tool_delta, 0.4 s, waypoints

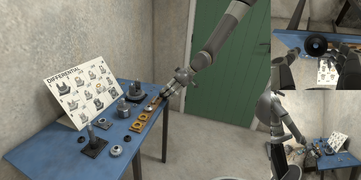R 184 452 823, -58 76 28, -44 0 -90, 102, tips 0 -64 176, 30 62 178, 0 62 178, -30 62 178. Base. Camera 520, -3 47 88, 100 7 0

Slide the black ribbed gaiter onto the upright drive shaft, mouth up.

R515501517499496499501t500500500i500500500m500500500r500500500 B500500500
